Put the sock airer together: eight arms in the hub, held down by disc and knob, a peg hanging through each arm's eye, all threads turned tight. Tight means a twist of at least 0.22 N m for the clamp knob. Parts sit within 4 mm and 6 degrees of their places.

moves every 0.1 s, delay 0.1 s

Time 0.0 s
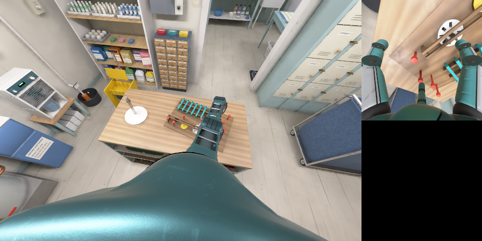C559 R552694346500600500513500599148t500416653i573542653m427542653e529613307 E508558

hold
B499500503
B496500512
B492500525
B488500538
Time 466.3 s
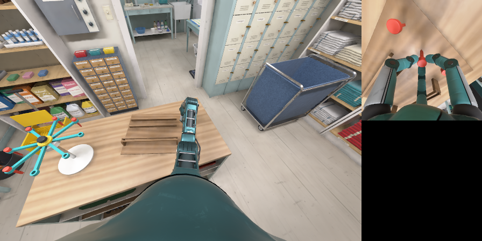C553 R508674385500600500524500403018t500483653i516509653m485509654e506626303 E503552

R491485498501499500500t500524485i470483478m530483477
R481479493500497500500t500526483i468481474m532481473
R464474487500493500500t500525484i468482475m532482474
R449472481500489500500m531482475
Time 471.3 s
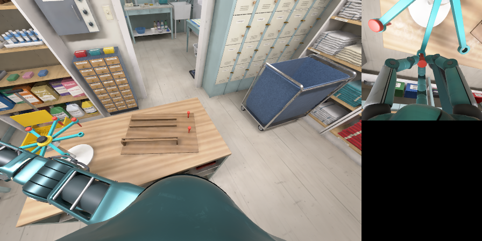C553 R342630284502600500600498505014t500485651i514508652m487507652e421588266 E503552

R501509500m532484475
Rm532484475
R500500500m532484475
Rm532484475
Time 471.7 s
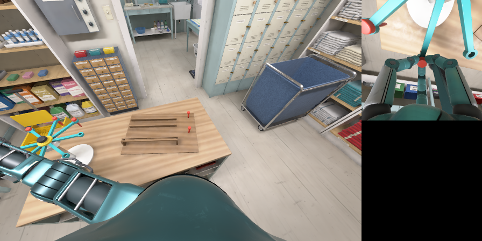C553 R343633284502600500600498505014t500485651i514508652m487507652e421590266 E503552

Ri468482474m532485475
Rt500518490i474486482m526488483
Rt500506497i490495495m509496495
Rt500499500i501500500m499500500
Rt500499500
Rt500499500i501501500m499501500
Rt500498500i501501500m499501500
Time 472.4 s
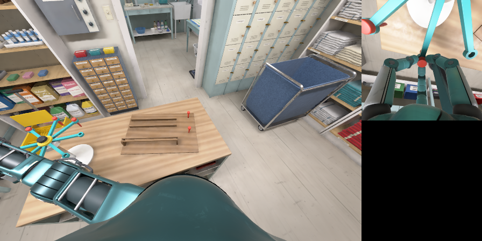C553 R343633284501600500600498505019t500483652i516509652m485509652e421590266 E503552

Rt500495500i504503500m494503500
R500497500t500493500i505503500m494504500
R501493501t500495500i504502500m495503500
R504486503
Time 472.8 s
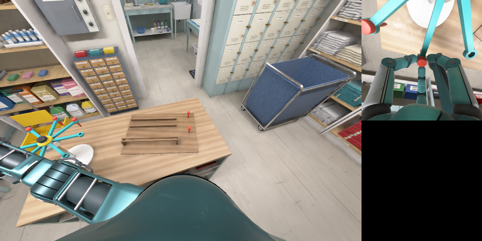C553 R343632284502600500600498506030t500477652i520512652m480512652e421589266 E503552

R510482508
R525486520
R541493532
R552500539
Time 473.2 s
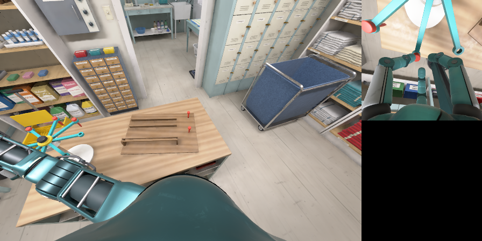C553 R350626290501600501600499505033t500475652i521512652m479512653e426597272 E503552

R556504540500502499500
R559508539500507499500
R559510537500512499500
R559511536500516499500
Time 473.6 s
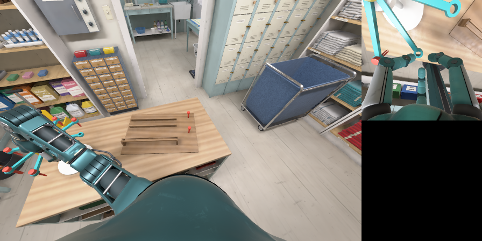C553 R374628307500600501600500499033t500475652i521512652m479512653e438612280 E503552

R559511535500518499500
R560513534500520499500
R561514533500521499500
R561514532500522500500
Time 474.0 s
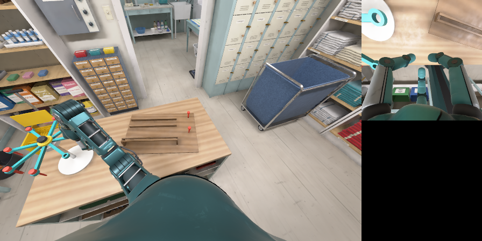C553 R396632320500600501597500476033t500475652i521512652m479512653e449620284 E503552

R561514532500522500500
R561515531500520499500
R561515530500518499500
R562515529500517499500
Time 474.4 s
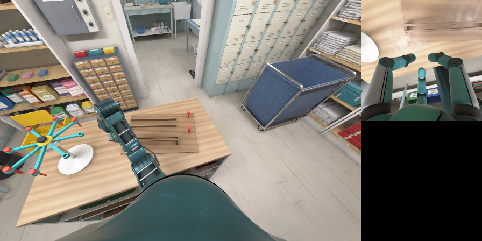C553 R421638333500600501585500447033t500475652i521512652m479512653e464629288 E503552

R562515528500516500500
R561515527500516500500
R562516526500517500500
R562516525500517499500
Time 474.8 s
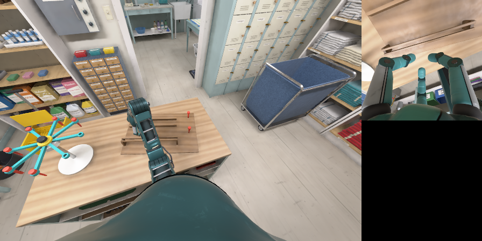C553 R451646347500600500567500426033t500475652i521512652m479512653e482634290 E503552

R562517525500516499500
R562516524500516500500
R563517523500516500500
R563517522501516499500
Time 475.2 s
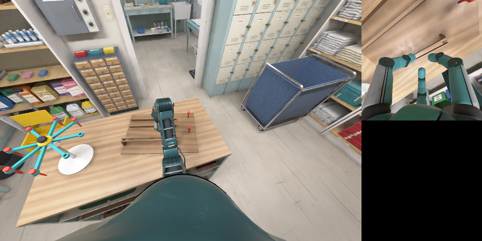C553 R478653358499600499547500412033t500475652i521512652m479512653e495636291 E503552

R563518521501516499500
R561519519501513499500
R556520517500510499500
R542519513501506499500
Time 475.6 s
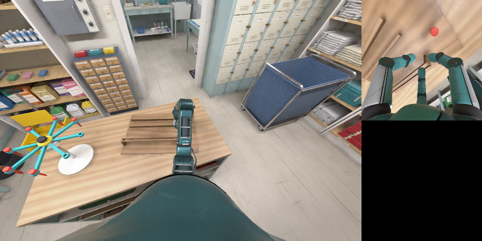C553 R504661366500600499527500404033t500475652i521512652m479512653e505635292 E503552

R525516508501502500500
R510512503
R502507501
hold
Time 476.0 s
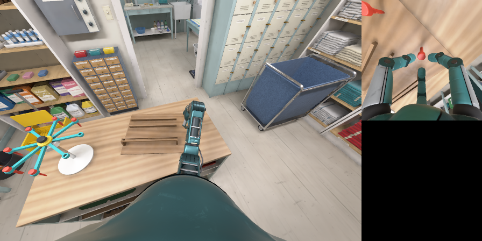C553 R514667369499600500524500403033t500475652i521512652m479512653e508635292 E503552

hold
R500500500
hold
hold
hold
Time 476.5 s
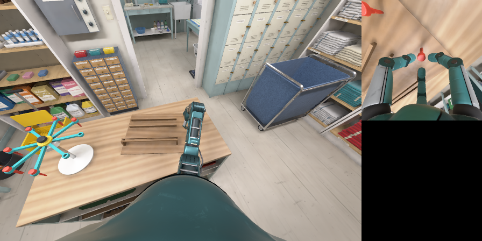C553 R514668369500600500524500403033t500475652i521512652m479512653e508635292 E503552

R499504500
R499508500
R499512500
R500514500
R500511500
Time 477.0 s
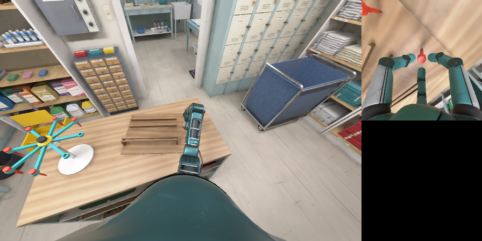C553 R514671369500600500524500403033t500475652i521512652m479512653e508635291 E503552

R500507500
hold
hold
hold
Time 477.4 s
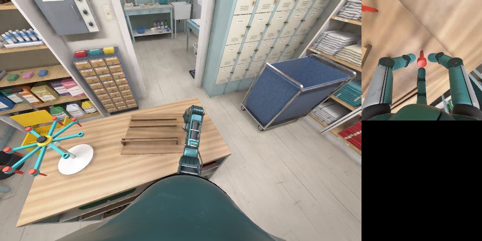C553 R514674369500600500524500403033t500475652i521512652m479512653e508636290 E503552

Rt500504500i496498500m504497500
hold
Rt500504500i496498500m504497500
Rt500504500i496498500m505497500
Rt500504500i496498500m505497500
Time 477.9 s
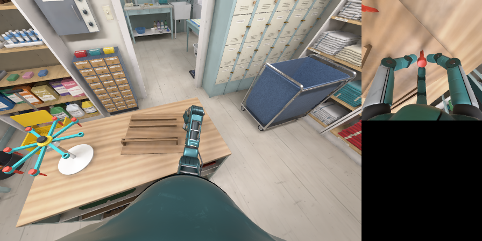C553 R514674369500600500524500403024t500480652i518510652m483510653e508636290 E503552

Rt500504500i496498500m505497500
R500497500t500499500i498499500m501500500
R499492500t500509496i487493493m513493493
R491484499t500519489i475486483m525486482
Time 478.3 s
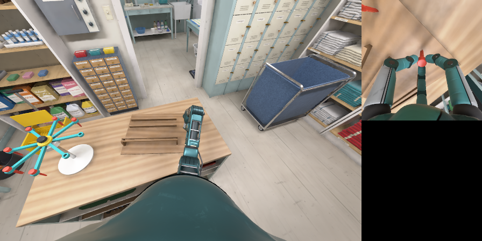C553 R514673369500600500524500403019t500481652i516509653m485509653e508636290 E503552

R480478497500498500500t500527484i468481474m533481473
R463472493500494500500t500525485i469482476m531482475
R448469489500491500500
R440469486499488500500
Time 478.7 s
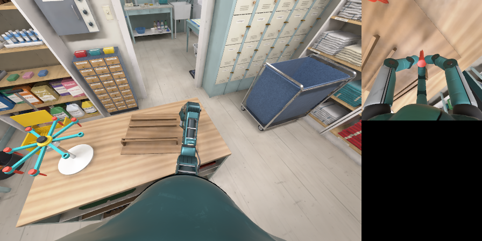C553 R502663367500600501529501404015t500484651i514508651m487507652e502636291 E503552

R439470485499486500500
R439470483500485500500
R439470482499484500500
R438471480499483500500
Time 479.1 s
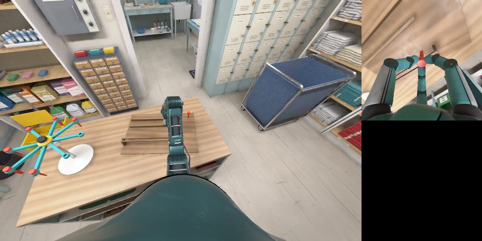C553 R480652361500600501546500411015t500484651i514508651m487507652e494634293 E503552

R438472479499483501500
R438472478499482501500
R440472477500481500500
R440473475500481500500
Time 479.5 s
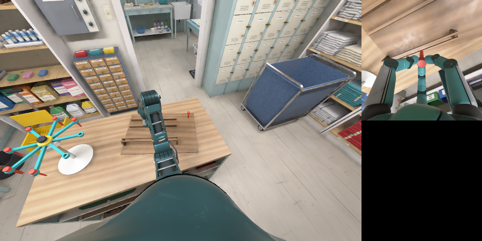C553 R450638351501600500569500428015t500484651i514508651m487507652e477628296 E503552

R440473474499481501500
R440474474499482501500
R440475473500482501500
R441476471500482500500
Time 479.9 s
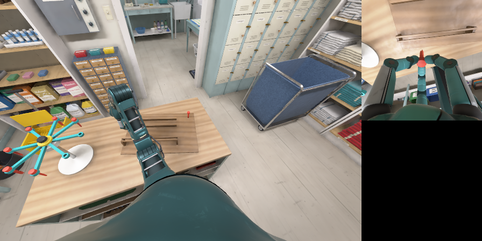C553 R424627340500600500586500450015t500484651i514508651m487507652e461619296 E503552

R441477469500482500500
R441479468500483501500
R441480467499484501500
R442482466499485501500
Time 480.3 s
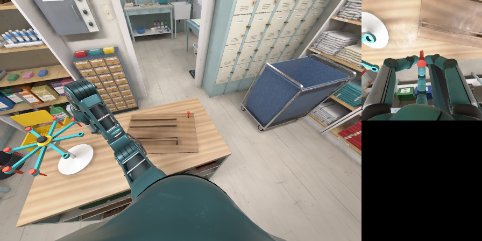C553 R402618328501600500596499471015t500484651i514508651m487507652e448612293 E503552

R442485465500486501500
R443489463500488501500
R447493464500490501500
R460501471500494501500
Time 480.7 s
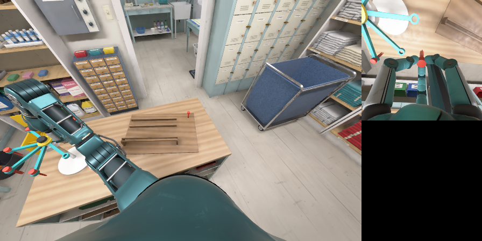C553 R374612311501600499600499493015t500484651i514508651m487507652e431597283 E503552

R474508480501497501500t500525485i471482477m530481476
R488509491i471482477m530481476
R497507498500500501500i471482477m530481476
R501504501i471482477m530481476
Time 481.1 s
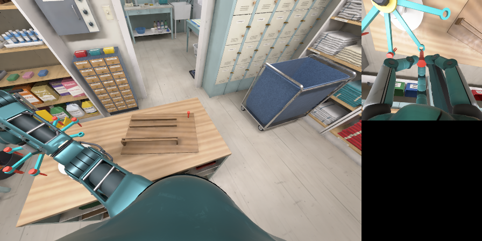C553 R364614303501600500600499498015t500484651i514508651m487507652e429596279 E503552

Ri471482477m530481476
Ri471482477m530481476
Ri471482477m530481476
Ri471482477m530481476
Ri471482477m530481476
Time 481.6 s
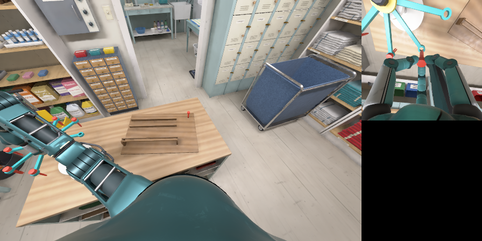C553 R365615303500600500600500498015t500484651i514508651m487507652e429597279 E503552

Ri471482477m530481476
Ri471482477m530481476
R500501500i471482477m530481476
R501504499i471481477m530481476
R501508498500500501500i471481477m530481476
R501511498i471481477m529481476
R500514499i471481477m529481476
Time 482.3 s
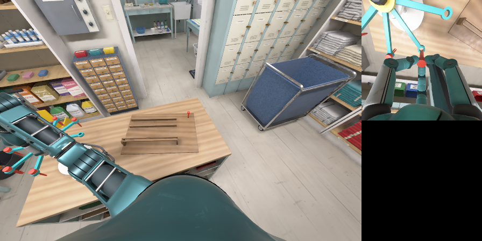C553 R365617303499600500600501498015t500484651i514508651m487507652e430600278 E503552

R500521500i471481477m529481476
R500527501i471481477m529481476
R501529501i471481477m529481476
R501525501i471481477m529481476
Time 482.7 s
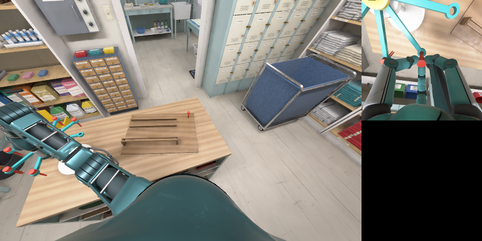C553 R365625303499600500600501498015t500484651i514508651m487507652e432604277 E503552

R501517500i471481477m529481476
R501508500i471481477m529481476
R500503500i471481477m529480476
Ri471481477m529480476
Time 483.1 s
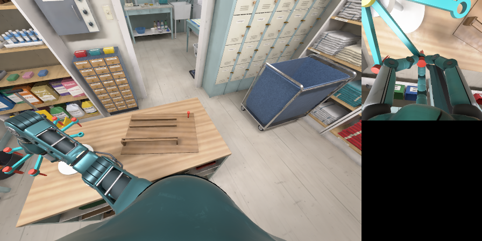C553 R365633303499600500600501498015t500484651i514508651m487507652e434608276 E503552

Ri471481477m529480476
Ri471481477m529480476
Rt500519489i477485484m523484483
Rt500507497i492494496m508494496
Rt500499500i501500500m499500500
Rt500499500
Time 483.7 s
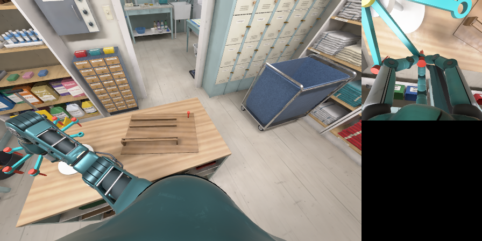C553 R365633303499600500600501498015t500483651i514508652m487508652e434608276 E503552

Rt500498500i501501500m499501500
Rt500498500i501501500m499501500
R500500500t500495500i504503500m495503500
R500497500t500493501i505503500m494504500
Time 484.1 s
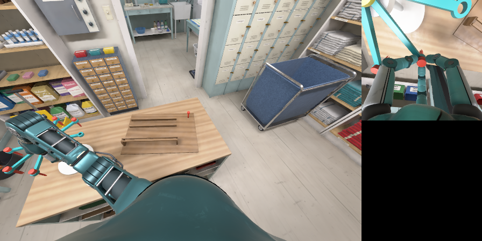C553 R365633303499600500600501498021t500481651i516509652m484509652e434608276 E503552

R500493500t500492501
R502487502t500496501
R507483507500501500500t500500501
R519485521500503500500t500502500
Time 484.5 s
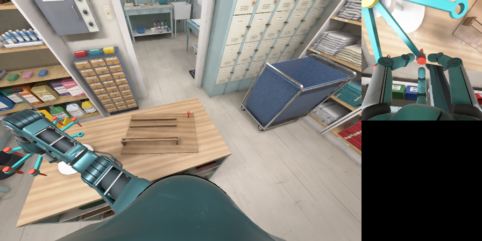C553 R366629304499600500600501498034t500473652i521512652m479512652e433606278 E503552

R533491535501506500500
R543499543501509500500
R548503545501512500500
R549506544501513500500
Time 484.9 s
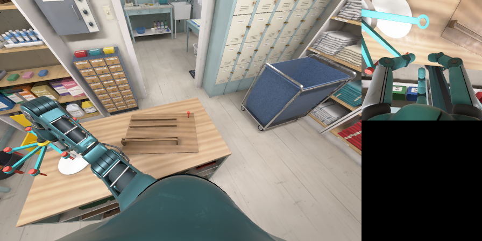C553 R380627319499600501599501487033t500475652i521512652m479512653e442611286 E503552

R550508543501514500500
R550510542501514500500
R551511541502515500500
R552512540502516500500
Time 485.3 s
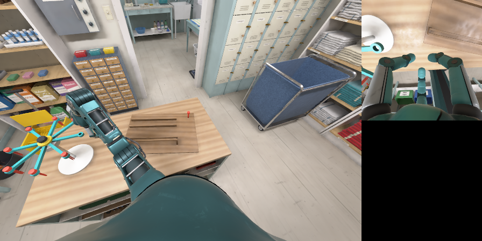C553 R399630335498600503595503469033t500475652i521512652m479512653e451615292 E503552

R552512539502517500500
R552513538502517501500
R552514537502517501500
R554514537502517501500
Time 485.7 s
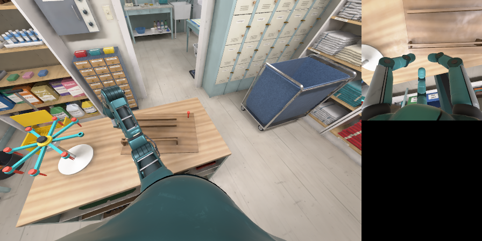C553 R421635352498600506585505447033t500475652i521512652m479512653e464621297 E503552

R554515536502517501500
R554515535502518501500
R554516534502518501500
R554516533502517501500
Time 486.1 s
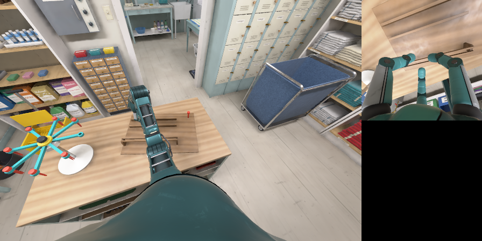C553 R444641368498600509568508427033t500475652i521512652m478512653e477624300 E503552

R555516532502516502500
R556516531502516502500
R556517531502516502500
R556517530502514501500
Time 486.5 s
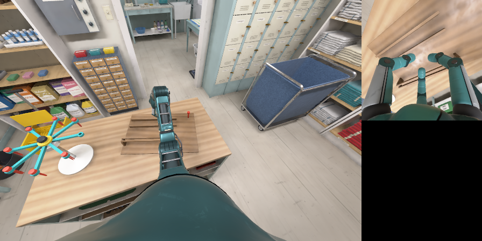C553 R471649384497599511545511412033t500475652i521512652m478512653e491624304 E503552

R556517529502512501500
R557518528502511501500
R556519527502511501500
R555520525502510501500
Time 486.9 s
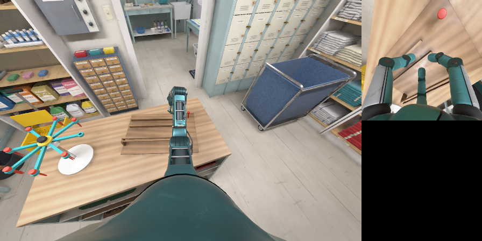C553 R492656395498599513530513406033t500475652i521512652m478512653e499621307 E503552

R550520522502509501500
R536519515502506501500
R520516508501503500500
R507511504
